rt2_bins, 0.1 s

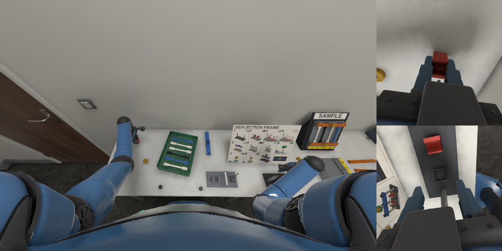R 304 -575 99, 0 -1 -100, -100 0 0, 60. L 576 393 56, 0 0 -100, 100 -1 0, 26. Base. Head 0 54. Camera 104 0 896, 59 0 -81, 0 -100 0

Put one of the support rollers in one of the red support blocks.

0 129 147 128 128 128 128 93 128 128 128 128 128 128 255 128 128 128 128 128
